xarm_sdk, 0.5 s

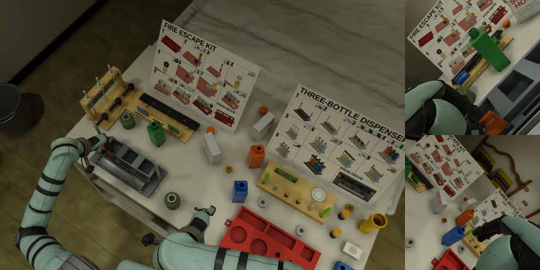R 339 48 336, 0 0 -100, 100 0 0, 81, tips 13 -10 103, 18 89 104, 3 90 105. L 441 508 89, 7 -1 -100, -100 2 -7, 0, tips 13 -33 104, 18 -45 105, 3 -45 105. Base. Camera 198 -53 1192, 39 24 -89, 53 -85 0
right.set_servo_cartesian([339.1, 47.6, 335.6, -179.9, 0.1, 90.1])
right.set_gripper_position(850)
right.move_thumb(12.6, -10.3, 103.3)
right.move_index(17.8, 89.0, 104.3)
right.move_middle(3.4, 89.6, 105.3)
left.set_servo_cartesian([441.1, 508.2, 89.2, -176.0, -0.4, -90.9])
left.set_gripper_position(0)
left.move_thumb(12.9, -32.8, 103.9)
left.move_index(18.5, -44.5, 105.3)
left.move_middle(2.8, -45.2, 105.0)
base.move(0.0, 0.0, 0.0)

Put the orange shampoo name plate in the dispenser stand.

right.set_servo_cartesian([339.2, 47.5, 335.6, -179.9, 0.1, 90.1])
left.set_servo_cartesian([440.8, 508.5, 76.6, -176.0, -0.4, -90.9])
left.move_thumb(13.7, -42.8, 100.2)
left.move_index(17.4, -36.7, 102.3)
left.move_middle(3.6, -41.7, 103.5)
